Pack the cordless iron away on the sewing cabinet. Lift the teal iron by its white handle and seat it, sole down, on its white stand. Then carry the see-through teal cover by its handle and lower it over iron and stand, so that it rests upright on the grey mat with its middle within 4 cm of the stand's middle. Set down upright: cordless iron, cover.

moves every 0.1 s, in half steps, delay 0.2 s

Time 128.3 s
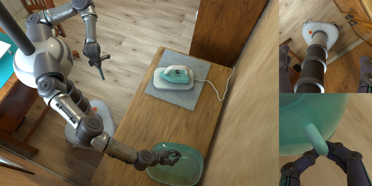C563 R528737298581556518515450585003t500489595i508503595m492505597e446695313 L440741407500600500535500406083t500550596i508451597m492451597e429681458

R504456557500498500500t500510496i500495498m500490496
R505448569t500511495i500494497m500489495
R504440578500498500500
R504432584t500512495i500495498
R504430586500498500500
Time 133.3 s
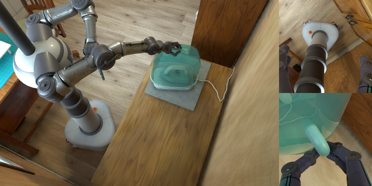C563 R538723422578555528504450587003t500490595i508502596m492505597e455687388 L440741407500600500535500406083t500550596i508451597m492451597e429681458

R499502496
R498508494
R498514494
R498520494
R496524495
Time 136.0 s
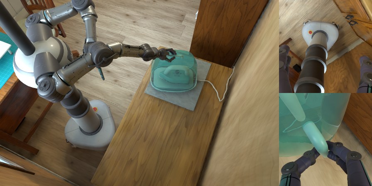C563 R532735422579555528505450586006t500488596i508504597m492507597e453686391 L440741407500600500535500406083t500550596i508451597m492451597e429681458

Rt500496500i500504500m500504500
Rt500492500i500511500m500510500
Rt500492500i500513500m500510500
Rt500495500
Rt500499500
Rt500501500
R496492499
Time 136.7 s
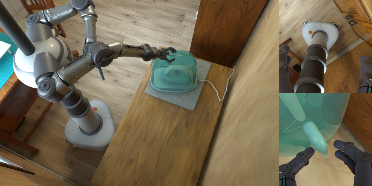C563 R532735422579555528505450586026t500480596i508517597m492518597e453686391 L440741407500600500535500406083t500550596i508451597m492451597e429681458

R486468496
R476446490
R461436482
R447434474
R437438468
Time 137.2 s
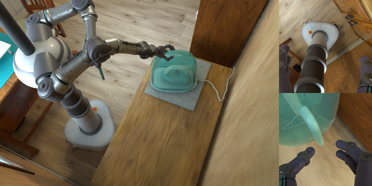C563 R529727420579555528505450586026t500481596i508518597m492518597e451678391 L440741407500600500535500406083t500550596i508451597m492451597e429681458

R437446468
R449460475
R468474482
R485488490
hold
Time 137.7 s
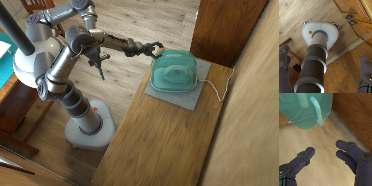C563 R515713413579555528505450586026t500481596i508518597m492518597e440656386 L440741407500600500535500406083t500550596i508451597m492451597e429681458

hold
hold
hold
hold
hold
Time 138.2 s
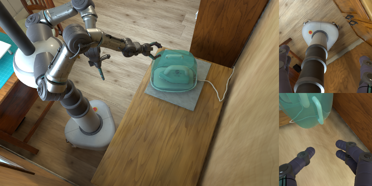C563 R513712412579555528505450586026t500481596i508518597m492518597e439654385 L440741407500600500535500406083t500550596i508451597m492451597e429681458

hold
hold
hold
hold
hold
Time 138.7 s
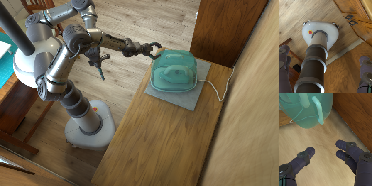C563 R513713412579555528505450587026t500481596i508518597m492518597e439654385 L440741407500600500535500406083t500550596i508451597m492451597e429681458

done
